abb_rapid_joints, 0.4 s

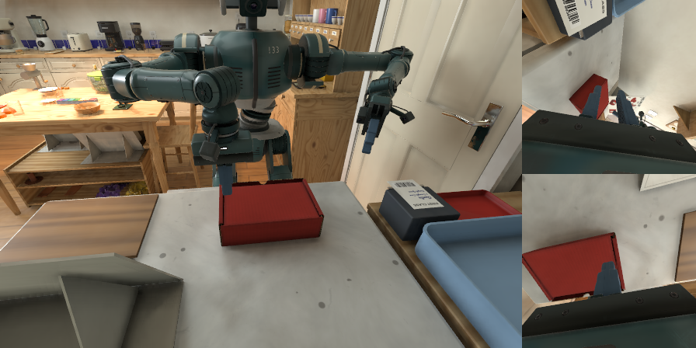R joints 91 21 -85 72 -90 95 49, 550 -102 137, 0 1 -100, 3 -100 -1, 0. L joints 79 93 -88 134 -117 23 116, 447 261 171, 75 -47 -47, 42 -22 88, 28. Torso joints 382. Base. Camera 981 -83 448, -83 10 -54, 12 99 1
T_ROB_R: MoveAbsJ [91.2,21.4,-84.8,72.2,-90.4,95.1,49.3], vmax, fine, tool0;
T_ROB_R: g_MoveTo 0.0;
T_ROB_L: MoveAbsJ [79.1,92.7,-88.0,133.7,-117.3,23.2,116.2], vmax, fine, tool0;
T_ROB_L: g_MoveTo 28.1;
Set_torso [381.9];
Set_base [0.0,0.0,0.0];

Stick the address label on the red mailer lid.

T_ROB_R: MoveAbsJ [91.3,21.5,-84.8,72.3,-90.2,95.4,49.2], vmax, fine, tool0;
T_ROB_L: MoveAbsJ [76.4,98.1,-89.1,129.4,-85.4,10.5,79.8], vmax, fine, tool0;
Set_torso [380.7];
